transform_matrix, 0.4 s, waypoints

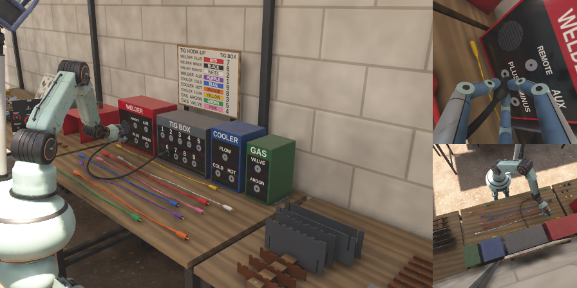R 570 391 119, 84 38 -39, 53 -72 44, 18, tips 0 -18 145, 11 7 144, -17 11 146. Base. Camera -529 -1393 782, 68 66 -33, 70 -71 1
matrix: 0.116 0.532 0.839 0.570 0.574 -0.725 0.380 0.391 0.810 0.438 -0.390 0.119; gripper: 0.018; thumb: 0.000 -0.018 0.145; index: 0.011 0.007 0.144; middle: -0.017 0.011 0.146
base: 0.000 0.000 0.000

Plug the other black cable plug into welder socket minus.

matrix: 0.216 0.285 0.934 0.583 0.502 -0.853 0.144 0.314 0.837 0.438 -0.328 0.082; thumb: -0.001 0.010 0.127; index: -0.016 -0.008 0.122; middle: 0.018 -0.014 0.114
